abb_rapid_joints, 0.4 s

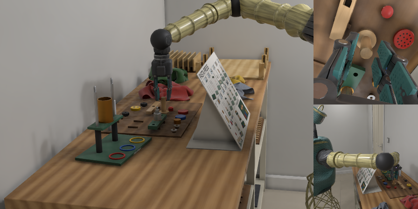R joints 120 74 50 112 -87 -78 144, 634 -483 94, 0 0 -100, -94 34 0, 34. Torso joints 676. Base. Camera 1097 1525 643, -20 -94 -27, -97 22 -4
MoveAbsJ [120.2,74.5,50.4,111.8,-86.6,-77.9,143.9], vmax, fine, tool0;
g_MoveTo 33.6;
Set_torso [675.9];
Set_base [0.0,0.0,0.0];

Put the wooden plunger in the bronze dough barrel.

MoveAbsJ [120.2,74.4,50.4,111.8,-86.5,-77.9,143.9], vmax, fine, tool0;
g_MoveTo 8.6;
